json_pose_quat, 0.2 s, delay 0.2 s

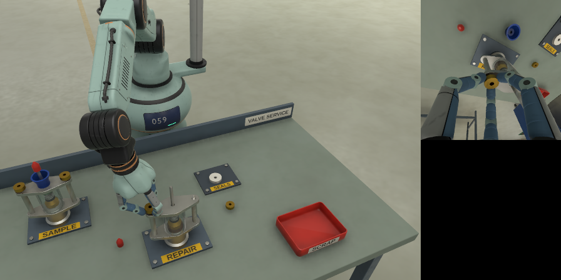R 599 -177 967, 2 21 -98, 7 97 21, 23, tips 0 -19 146, 17 11 146, -17 10 147. Base. Camera 1126 -243 1566, -73 31 -61, 40 92 0
{"arm": {"position": [0.599, -0.177, 0.967], "rotation": [0.004, 0.035, 0.994, 0.108], "gripper": 0.023, "thumb": [0.000, -0.019, 0.146], "index": [0.017, 0.011, 0.146], "middle": [-0.017, 0.010, 0.147]}, "base": [0.000, 0.000, 0.000]}

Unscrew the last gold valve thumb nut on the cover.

{"arm": {"position": [0.598, -0.176, 0.966], "rotation": [0.045, -0.365, 0.925, 0.099], "gripper": 0.007, "thumb": [0.000, -0.008, 0.142], "index": [0.006, -0.001, 0.139], "middle": [-0.005, 0.004, 0.141]}}
